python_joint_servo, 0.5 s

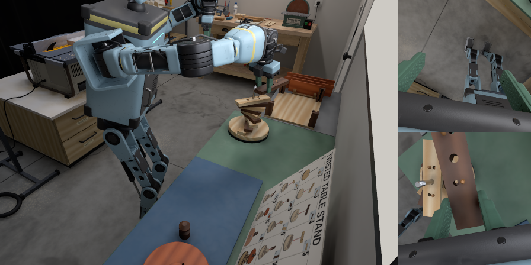R joints 115 25 -97 78 100 -76 5, 574 -97 268, 18 20 -96, 74 -67 0, 38. L joints 121 57 -76 129 -63 106 -103, 305 237 351, 1 0 -100, 0 -100 0, 110. Torso joints 498. Base. Camera 422 -1058 687, -9 82 -57, 99 13 3
right.servo_j([2.014, 0.434, -1.695, 1.368, 1.753, -1.320, 0.090])
right.gripper.move(0.038)
left.servo_j([2.106, 0.997, -1.318, 2.256, -1.099, 1.849, -1.794])
left.gripper.move(0.110)
torso.move(0.498)
base.move(0.000, 0.000, 0.000)

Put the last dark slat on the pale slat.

right.servo_j([2.033, 0.442, -1.699, 1.482, 1.727, -1.326, 0.195])
right.gripper.move(0.028)
left.servo_j([2.106, 0.998, -1.318, 2.257, -1.098, 1.848, -1.794])
